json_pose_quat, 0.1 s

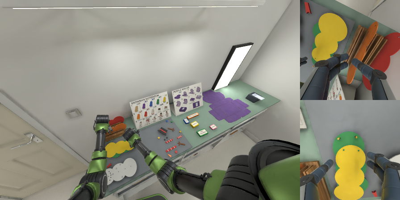R 569 55 933, 0 0 -100, -98 -20 0, 80, tips 0 -49 145, 12 48 147, -12 48 147. L 660 220 1026, 3 -8 -100, 87 49 -1, 7, tips 0 13 146, 12 -12 146, -12 -11 147. Base. Camera 116 -17 1819, 72 -16 -68, -21 -98 0
{"right": {"position": [0.569, 0.055, 0.933], "rotation": [0.003, 0.774, -0.633, 0.000], "gripper": 0.080, "thumb": [0.000, -0.049, 0.145], "index": [0.012, 0.048, 0.147], "middle": [-0.012, 0.048, 0.147]}, "left": {"position": [0.660, 0.220, 1.026], "rotation": [0.033, 0.503, 0.863, -0.025], "gripper": 0.007, "thumb": [0.000, 0.013, 0.146], "index": [0.012, -0.012, 0.146], "middle": [-0.012, -0.011, 0.147]}, "base": [0.000, 0.000, 0.000]}

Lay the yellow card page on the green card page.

{"right": {"gripper": 0.081, "index": [0.012, 0.049, 0.147], "middle": [-0.012, 0.049, 0.147]}, "left": {"position": [0.680, 0.229, 1.025], "rotation": [0.066, 0.619, 0.782, 0.010], "thumb": [0.000, 0.012, 0.145], "index": [0.012, -0.012, 0.147], "middle": [-0.012, -0.011, 0.146]}}
